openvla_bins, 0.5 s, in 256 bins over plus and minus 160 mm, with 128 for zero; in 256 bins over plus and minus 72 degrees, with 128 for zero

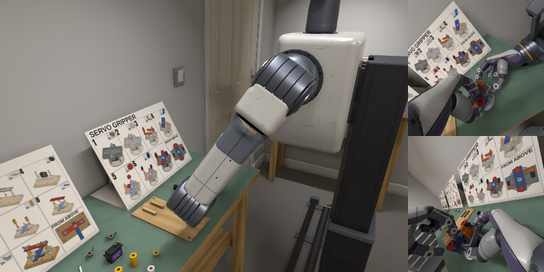R 44 142 1048, -15 62 -77, -99 -5 16, 47, tips 16 15 124, 24 77 125, 6 77 125, -10 43 56, -22 42 51. L 69 124 984, 1 92 40, 84 20 -51, 26, tips 15 -26 124, 24 -68 125, 7 -68 125, -10 -40 67, -22 -39 59. Base. Camera 596, -1 -92 -39

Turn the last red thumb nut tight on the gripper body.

128 128 128 128 128 128 85 128 128 128 128 128 128 128 128 128 128 128 128 128 128 128 129 136 131 128 127 128 59 128 125 128 128 131 128 128 131 128 128 128 128 128 128 128 128 128 128
